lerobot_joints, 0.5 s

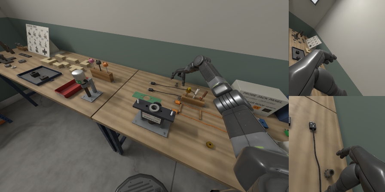R joints 77 43 -43 42 75 -68 -33, 668 -453 867, 0 0 -100, 93 36 0, 96, tips 15 -10 124, 24 105 125, 6 104 125, -10 40 66, -21 39 59. L joints 27 114 45 142 -106 59 -26, 333 183 1341, 71 -70 -8, -70 -68 -20, 96, tips 15 12 123, 21 -106 124, 4 -106 125, -13 -107 122, -28 -104 102. Torso joints 218. Base. Head -15 38. Camera 132 -23 1308, 69 -20 -70, -26 -97 3
{"right_j1.pos": 77.1, "right_j2.pos": 42.7, "right_j3.pos": -43.5, "right_j4.pos": 41.7, "right_j5.pos": 74.9, "right_j6.pos": -68.1, "right_j7.pos": -33.0, "right_grip.pos": 100, "right_thumb_x.pos": 15.1, "right_thumb_y.pos": -9.6, "right_thumb_z.pos": 123.8, "right_index_x.pos": 23.9, "right_index_y.pos": 104.6, "right_index_z.pos": 124.7, "right_middle_x.pos": 6.0, "right_middle_y.pos": 103.5, "right_middle_z.pos": 125.2, "right_ring_x.pos": -9.8, "right_ring_y.pos": 40.2, "right_ring_z.pos": 65.7, "right_little_x.pos": -21.4, "right_little_y.pos": 38.9, "right_little_z.pos": 59.3, "left_j1.pos": 27.5, "left_j2.pos": 113.9, "left_j3.pos": 45.2, "left_j4.pos": 141.9, "left_j5.pos": -106.3, "left_j6.pos": 58.7, "left_j7.pos": -25.7, "left_grip.pos": 100, "left_thumb_x.pos": 15.0, "left_thumb_y.pos": 12.0, "left_thumb_z.pos": 123.1, "left_index_x.pos": 21.1, "left_index_y.pos": -105.6, "left_index_z.pos": 124.2, "left_middle_x.pos": 4.0, "left_middle_y.pos": -106.2, "left_middle_z.pos": 125.3, "left_ring_x.pos": -12.6, "left_ring_y.pos": -106.9, "left_ring_z.pos": 121.5, "left_little_x.pos": -28.2, "left_little_y.pos": -104.4, "left_little_z.pos": 102.2, "t1.pos": 218.1, "forward.pos": 0.0, "left.pos": 0.0, "turn_left.pos": 0.0, "pan.pos": -15.0, "tilt.pos": 37.9}

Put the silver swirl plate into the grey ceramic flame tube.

{"right_j1.pos": 74.9, "right_j2.pos": 42.7, "right_j3.pos": -43.0, "right_j4.pos": 41.6, "right_j5.pos": 75.2, "right_j6.pos": -66.4, "right_j7.pos": -33.8, "right_grip.pos": 55, "right_thumb_x.pos": 15.2, "right_thumb_y.pos": 15.9, "right_thumb_z.pos": 124.5, "right_index_x.pos": 23.8, "right_index_y.pos": 80.9, "right_index_z.pos": 125.5, "right_middle_x.pos": 5.9, "right_middle_y.pos": 79.7, "right_middle_z.pos": 125.1, "right_ring_x.pos": -9.8, "right_ring_y.pos": 40.4, "right_ring_z.pos": 65.3, "right_little_x.pos": -21.4, "right_little_y.pos": 39.1, "right_little_z.pos": 59.7, "left_j1.pos": 27.5, "left_j2.pos": 113.9, "left_j3.pos": 45.2, "left_j4.pos": 141.9, "left_j5.pos": -106.3, "left_j6.pos": 58.7, "left_j7.pos": -25.7, "left_grip.pos": 100, "left_thumb_x.pos": 15.0, "left_thumb_y.pos": 11.9, "left_thumb_z.pos": 123.1, "left_index_x.pos": 21.1, "left_index_y.pos": -105.6, "left_index_z.pos": 124.2, "left_middle_x.pos": 4.0, "left_middle_y.pos": -106.2, "left_middle_z.pos": 125.3, "left_ring_x.pos": -12.6, "left_ring_y.pos": -106.9, "left_ring_z.pos": 121.5, "left_little_x.pos": -28.2, "left_little_y.pos": -104.4, "left_little_z.pos": 102.2, "t1.pos": 218.1, "forward.pos": 0.1, "left.pos": 0.2, "turn_left.pos": 0.0, "pan.pos": -15.0, "tilt.pos": 37.9}
